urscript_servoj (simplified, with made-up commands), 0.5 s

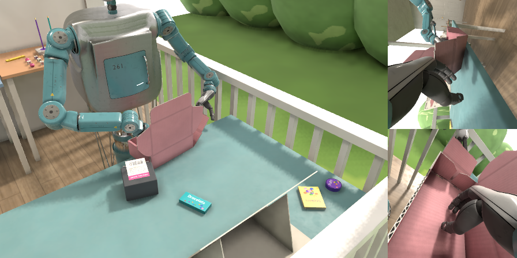R joints 48 29 -75 97 62 -47 -22, 396 -13 779, 1 4 -100, 17 98 4, 36, tips 15 21 124, 21 72 125, 4 72 125. L joints -27 37 9 114 100 -41 -121, 361 282 817, 70 -11 -70, -10 96 -26, 37, tips 15 -21 124, 21 -73 125, 4 -73 125. Torso joints 318. Base. Camera 1408 -536 1628, -69 48 -55, 58 81 -2
right: servoj([0.8416, 0.5139, -1.3008, 1.6951, 1.0739, -0.8181, -0.3889])
right: rq_move(160)
right: set_thumb([0.015, 0.021, 0.124])
right: set_index([0.021, 0.072, 0.125])
right: set_middle([0.004, 0.072, 0.125])
left: servoj([-0.4693, 0.6489, 0.1640, 1.9905, 1.7376, -0.7147, -2.1192])
left: rq_move(156)
left: set_thumb([0.015, -0.021, 0.124])
left: set_index([0.021, -0.073, 0.125])
left: set_middle([0.004, -0.073, 0.125])
set_torso([0.318])
set_base([0.000, 0.000, 0.0000])

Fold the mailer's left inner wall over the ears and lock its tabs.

right: servoj([0.8285, 0.5127, -1.3041, 1.6716, 1.0884, -0.7897, -0.4207])
right: rq_move(170)
right: set_thumb([0.013, 0.025, 0.125])
right: set_middle([0.005, 0.072, 0.125])
left: servoj([-0.3957, 0.6904, 0.0817, 2.0410, 1.6443, -0.6620, -1.9753])
left: rq_move(153)
left: set_thumb([0.015, -0.020, 0.124])
set_base([0.000, 0.000, 0.0003])
